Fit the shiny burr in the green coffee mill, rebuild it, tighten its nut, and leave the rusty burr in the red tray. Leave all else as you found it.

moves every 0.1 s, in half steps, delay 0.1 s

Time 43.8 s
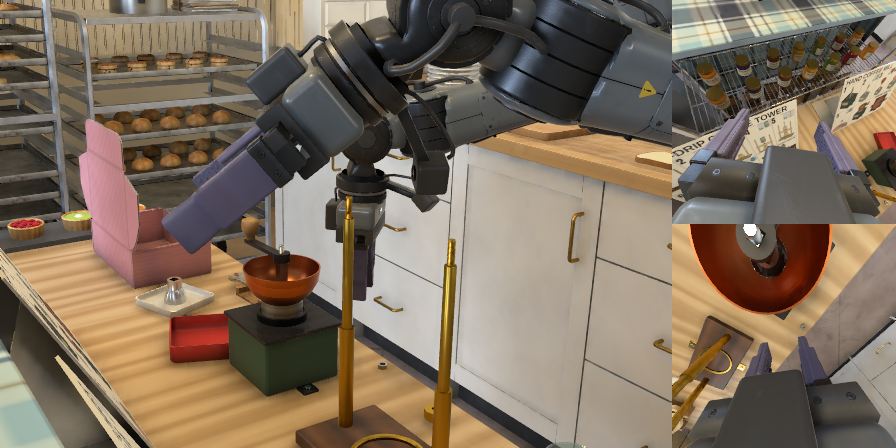C518 R511603507498600501529500596040e600526502 L479540385423564501502500600094e607531394

R429436505510560519500
R430438517512560519500
R433440530514558519500
R438444534517550516500
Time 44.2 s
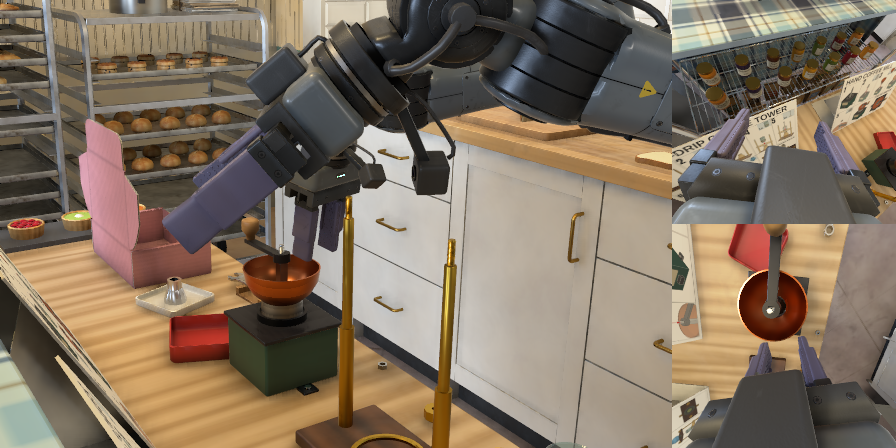C518 R496589509487598513569500572040e592528520 L479540385424564502502500600094e607531394

R453458532513534509500
R466472523507518507500
R485488509 L502500498
R496496502
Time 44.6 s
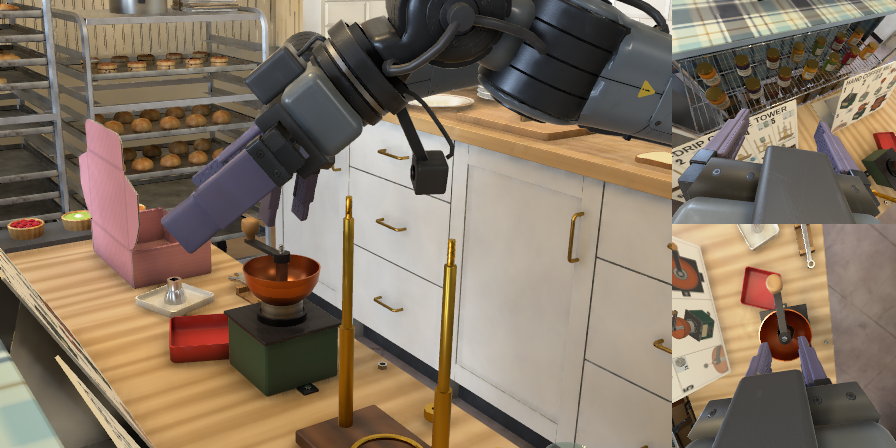C518 R486581515484596524583500555040e576526539 L479540385424564502502500600094e607531394

hold
hold
hold
R500518502
R500534502
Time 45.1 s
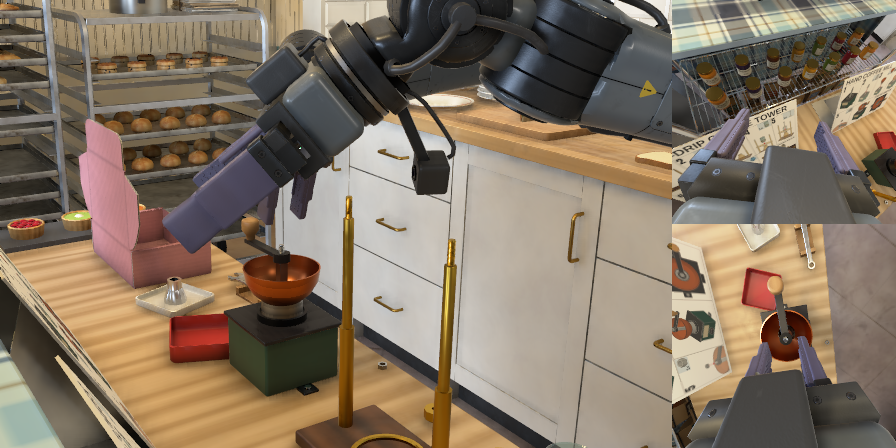C518 R486581515484596524583500556040e576526539 L479540385424564502502500600094e607531394

R500542500
R498544502
R498540502500502500500
R500534502
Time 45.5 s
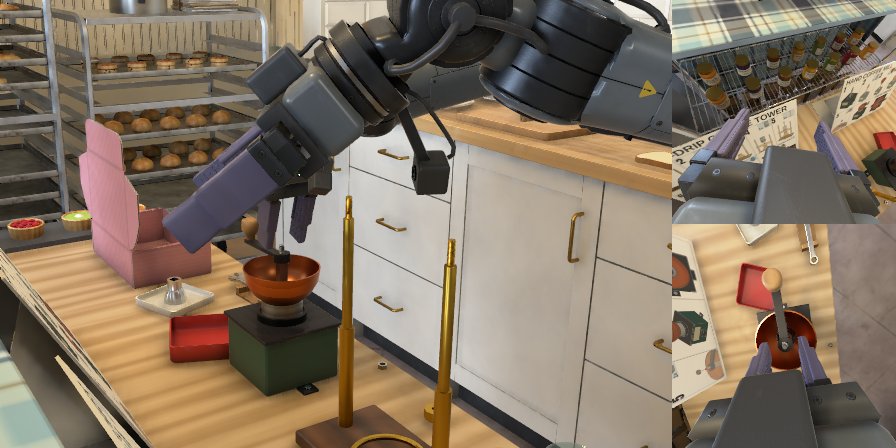C518 R486591515484596524583500555040e577528534 L479540385424564502502500600094e607531394

R500526500500500500500
R500518500
R500510500
hold
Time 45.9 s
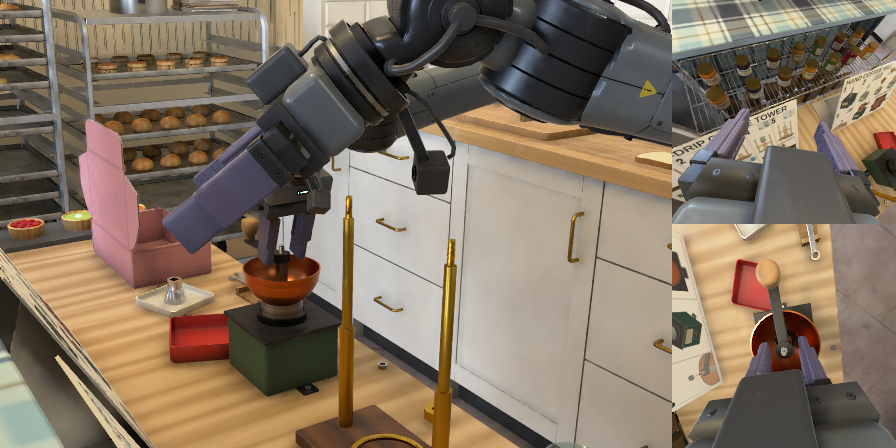C518 R486596515484596524584500555040e577529531 L479540385424564502502500600094e607531394

hold
R500498500500500500460
hold
R500500500
hold
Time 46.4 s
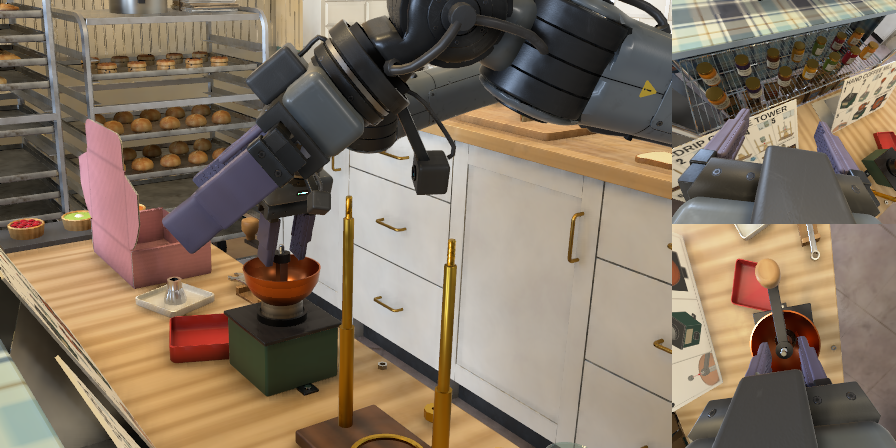C518 R486596515484596524584500555040e577529531 L479540385424564502502500600094e607531394

hold
hold
hold
hold
R500472500
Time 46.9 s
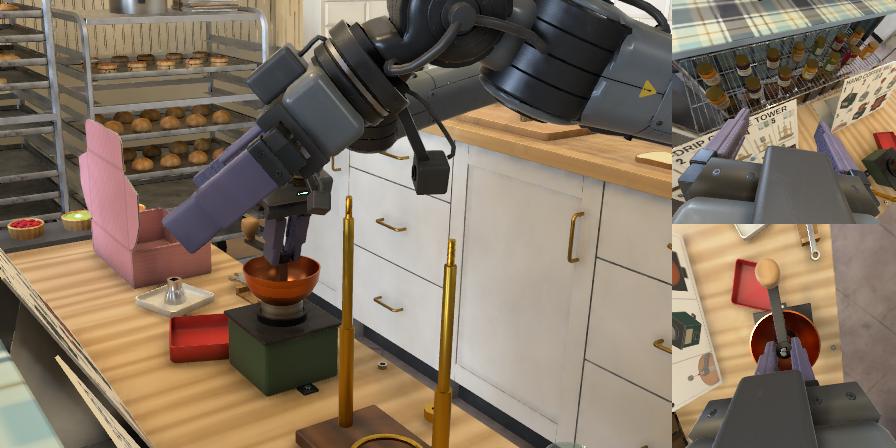C518 R486596515484596524584500555022e577529531 L479540385424564502502500600094e607531394

R500446502
R507450513500494500500
R511472527500488500500
R522502546500474500500
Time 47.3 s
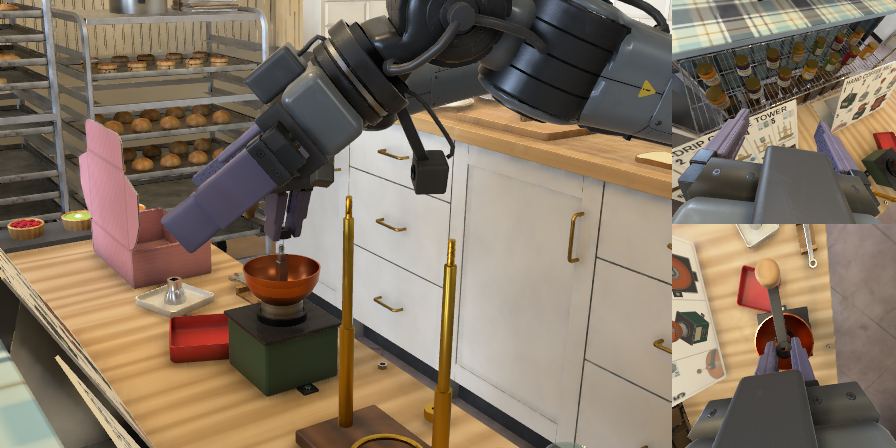C518 R486587517483596523582500558022e578527534 L478539385423564502502500600094e607531394

R528524565502460500500
R535544574502452500500e575502391
R533556576502448500500e545502390
R532566567502446502500e515504423
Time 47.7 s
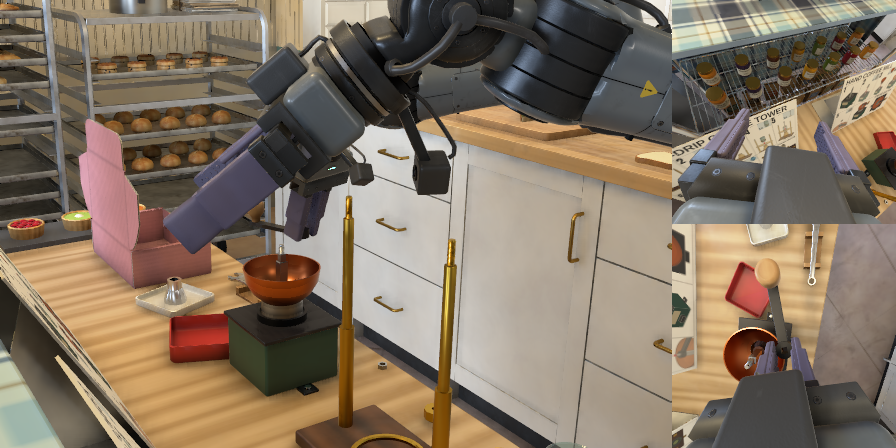C518 R493593531478596517560500580022e593528517 L479540385424564502502500600094e607531394

R529574557500446502500e496504476
R524582545500446500500e488504519
R517584534500450500500
R512580523500454500500
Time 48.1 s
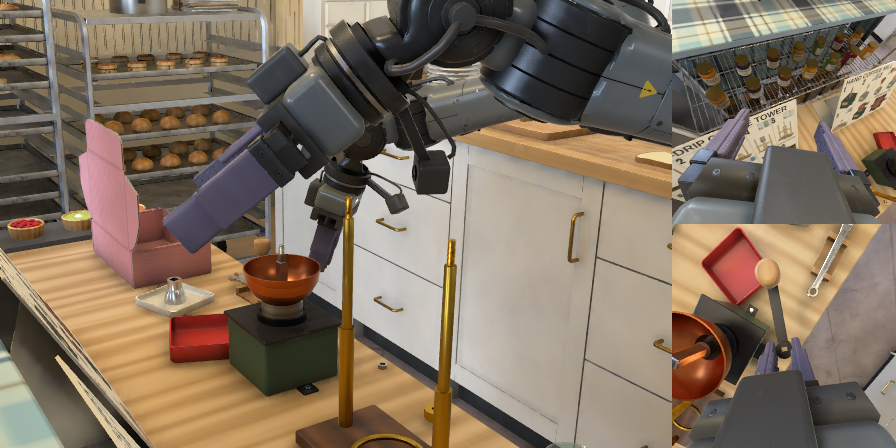C518 R498611542472596507523500597022e594529510 L479540385424564502502500600094e607531394

R509574515500458500500
R505568509500464502500
R502560504500472502500
R502552500500480500500
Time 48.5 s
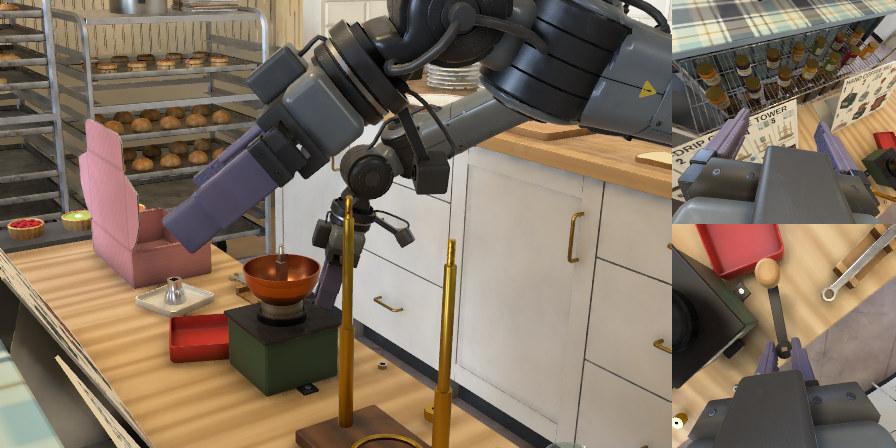C518 R500627545471596498493500600022e588529521 L479540385424564502502500600094e607532394

R500544500500488500500
R500536500
R500530502500500500518
R500518500
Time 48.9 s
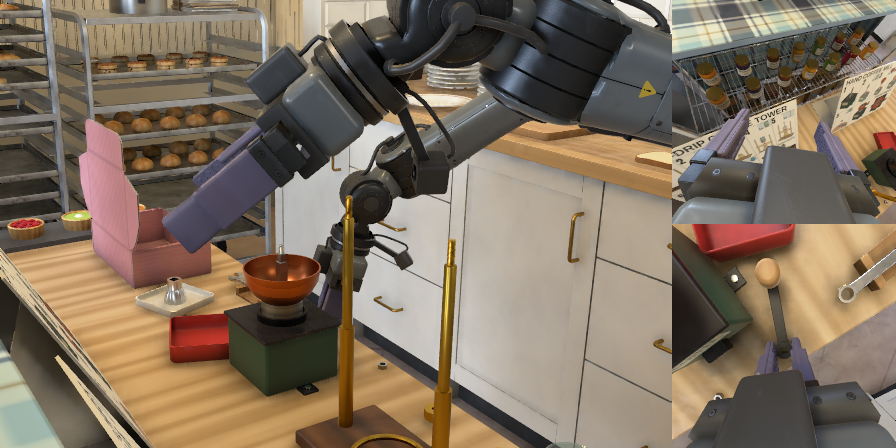C518 R500637546472596496485500599022e583530525 L479540385424564502502500600094e607532394

hold
hold
hold
hold
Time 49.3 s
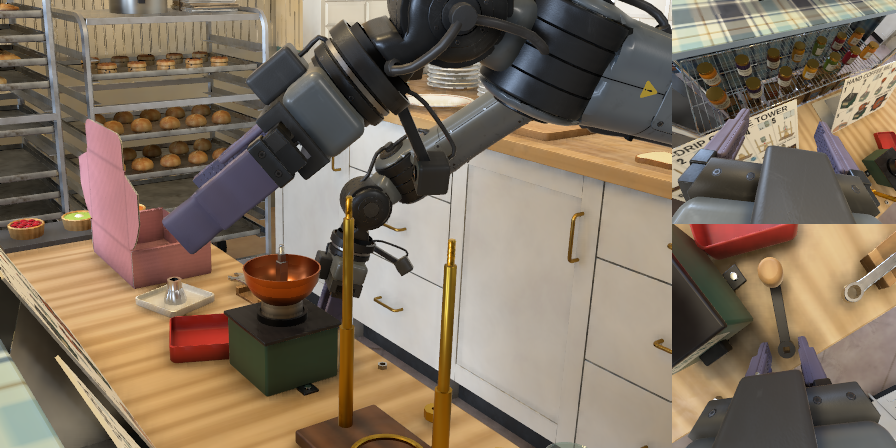C518 R500638545472596495485500599040e582530525 L479540385424564501502500600094e607532394

hold
hold
R500482504500500500486
R500458504
R502432500
